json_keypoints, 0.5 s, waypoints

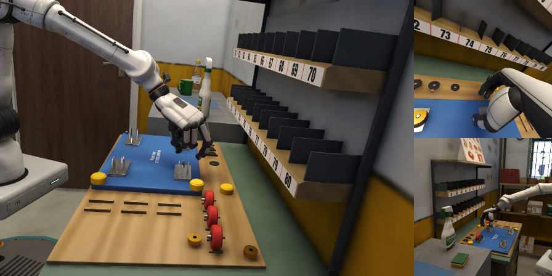R 653 164 84, 9 17 -98, 99 -14 7, 55, tips 21 28 177, 34 104 178, 9 105 178, -14 57 94, -30 55 85. Base. Camera 888 -692 423, -20 93 -31, 96 24 12
{"arm": {"points": [642.3, 144.3, 201.6, 616.0, 169.6, 81.3, 690.0, 158.8, 86.2], "thumb": [21.2, 28.3, 176.7], "index": [34.1, 104.5, 178.2], "middle": [9.0, 104.7, 178.1], "ring": [-13.8, 56.7, 93.7], "little": [-30.5, 55.2, 84.6]}, "base": [0.0, 0.0, 0.000]}

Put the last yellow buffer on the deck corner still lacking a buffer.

{"arm": {"points": [776.9, 74.1, 175.2, 766.3, 93.3, 51.4, 836.1, 68.8, 64.4], "thumb": [21.3, 27.5, 176.8], "middle": [8.9, 105.4, 178.3], "ring": [-13.9, 56.7, 93.6], "little": [-30.2, 55.1, 84.8]}, "base": [-0.1, -0.1, 0.000]}
